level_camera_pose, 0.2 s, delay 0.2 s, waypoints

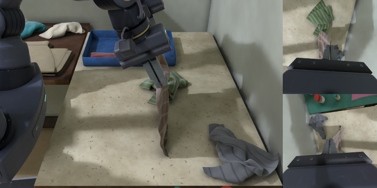R 43 367 554, 42 91 0, -91 42 1, 3. L 44 368 796, 42 91 0, 91 -42 0, 3. Base. Camera 611, 0 59 81, 100 0 0
R511592388542591500409542501003 L511592449542591500591458500003 B500500500

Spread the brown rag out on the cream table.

R502601388539592500408539501003 L502601448538592500592462500003
